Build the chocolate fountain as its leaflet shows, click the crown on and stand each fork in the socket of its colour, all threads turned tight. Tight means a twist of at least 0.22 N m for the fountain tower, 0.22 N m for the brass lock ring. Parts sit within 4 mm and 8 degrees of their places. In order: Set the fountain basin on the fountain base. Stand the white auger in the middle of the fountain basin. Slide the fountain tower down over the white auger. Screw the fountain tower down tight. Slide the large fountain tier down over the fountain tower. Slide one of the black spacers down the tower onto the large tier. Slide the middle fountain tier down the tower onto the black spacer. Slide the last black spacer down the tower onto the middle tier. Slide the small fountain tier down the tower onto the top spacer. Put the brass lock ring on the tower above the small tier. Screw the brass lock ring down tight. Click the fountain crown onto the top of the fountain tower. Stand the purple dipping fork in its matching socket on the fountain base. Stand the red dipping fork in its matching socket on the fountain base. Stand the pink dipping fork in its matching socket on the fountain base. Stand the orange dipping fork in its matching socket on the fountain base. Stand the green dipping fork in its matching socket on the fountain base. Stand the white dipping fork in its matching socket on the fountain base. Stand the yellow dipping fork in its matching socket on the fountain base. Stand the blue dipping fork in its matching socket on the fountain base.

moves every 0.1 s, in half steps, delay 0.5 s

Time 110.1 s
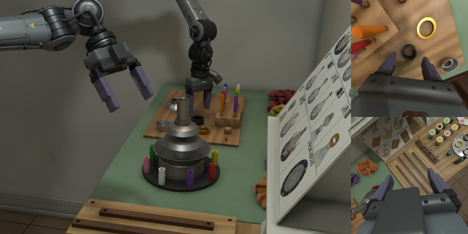C523 R482594489548577458434500425094e383555460 L529665655500600500417500444067e496537689

L500526500
hold
L500502500
L500500502500500500460
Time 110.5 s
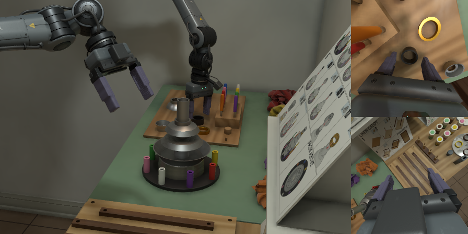C523 R482594489548577458434500425094e383555460 L530672655500600500417500444067e496541686

L500500502500500500460
L500500500500500500460
hold
L500500500500500500460
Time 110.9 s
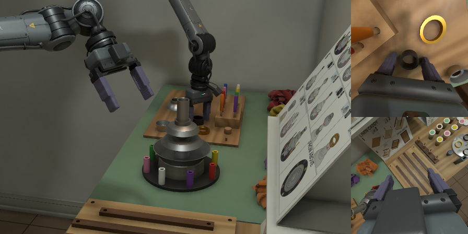C523 R482594489548577458434500425094e383555460 L530676655500600500417500444067e496545682

L500500500500500500490
L500500500500500500490
L500500500500500500490
hold
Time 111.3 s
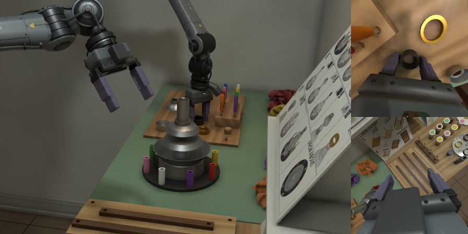C523 R482594489548577458434500425094e383555460 L530676655500600500417500444046e496545682

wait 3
L500484498
L500466496
L499452484
L493442464
L489428441
L488418427
L485416417
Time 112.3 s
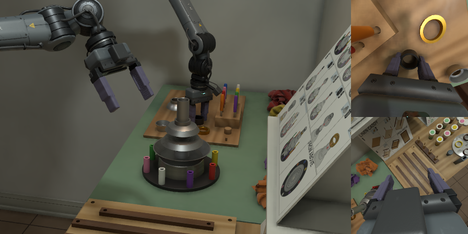C523 R482594489548577458434500425094e383555460 L529675655500600500417500444046e496544683

L483420413
L482422409
L482424405e530470453
L482430403
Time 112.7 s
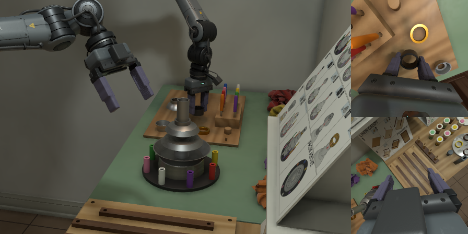C523 R482594489548577458434500425094e383555460 L528662647501600500417500444046e497536687

L479434401
L479436399
L481440395
L479446393
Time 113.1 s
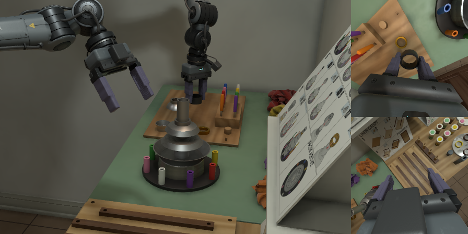C523 R482594489548577458434500425094e383555460 L524641625501600499417500444046e504527680

L479450391
L479460393e511470397
L479470399e505464395
L485484417
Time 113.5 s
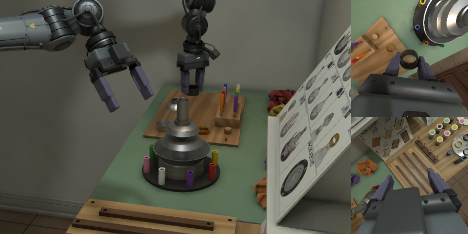C523 R482594489548577458434500425094e383555461 L520628606500600500417500444046e508524670

L489500441
L493512466
L499516486
L500512498
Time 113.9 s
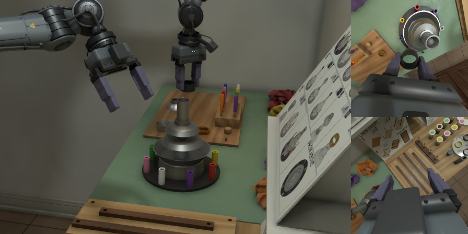C523 R482594489548577458434500425094e383555460 L515616579500600500417500444046e512517643

hold
hold
hold
hold
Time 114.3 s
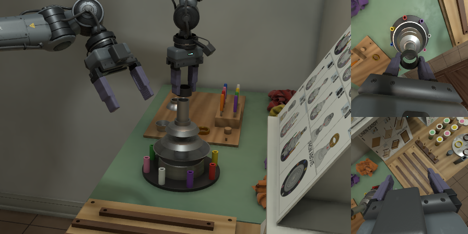C523 R482594489548577458434500425094e383555460 L513616567500600500417500444046e510519635

L500502500
L500508502
L500510502
L500510500
L500510500
L500510500
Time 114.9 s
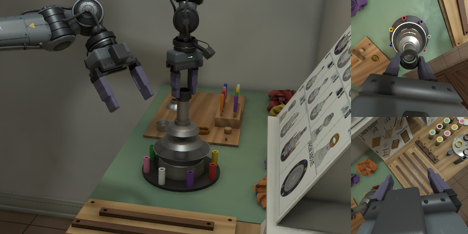C523 R482594489548577458434500425094e383555460 L513617568500600500417500444046e510519635

L500510500
hold
hold
hold
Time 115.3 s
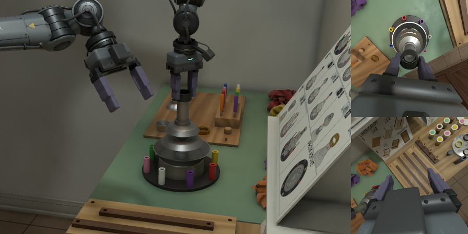C523 R482594489548577458434500425094e383555461 L513620568500600500417500444046e510521634

L500520500
L500542500
L500552500
L500552500
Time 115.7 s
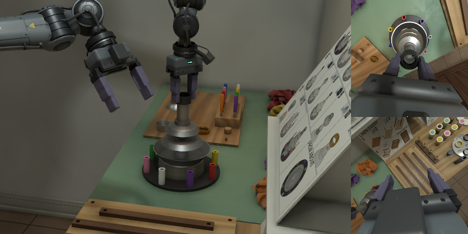C523 R482594489548577458434500425094e383555461 L513621568500600500417500444046e510521634

L500542500
L500526500
L500510500
hold
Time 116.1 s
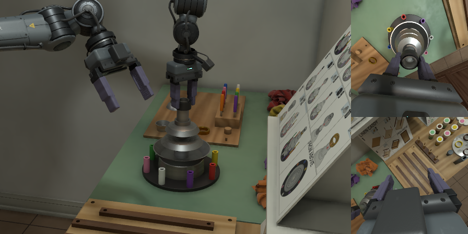C523 R482594489548577458434500425094e383555460 L513629568500600500417500444046e509526633

hold
L500500500502500500517
hold
hold
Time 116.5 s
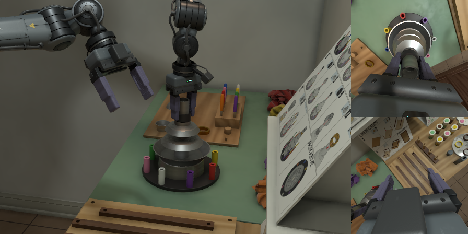C523 R482594489548577458434500425094e383555460 L513635568500600500417500444046e508529632

hold
hold
hold
hold
hold
